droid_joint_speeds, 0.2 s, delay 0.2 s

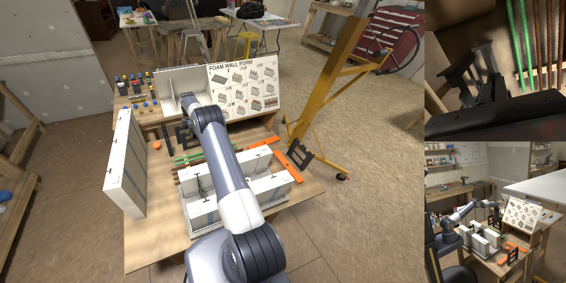R joints 1 75 29 0 76 88, 722 -9 136, 0 0 -100, -100 -1 0, 4. Torso joints 475. Base. Head -20 47. Camera 17 126 821, 64 -24 -73, -35 -94 0

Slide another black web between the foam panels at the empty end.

[0.00, -0.21, -0.14, 0.00, 0.35, -0.32, 1.00, 0.000, 0.000, 0.000, 0.00, 0.00, 0.00]
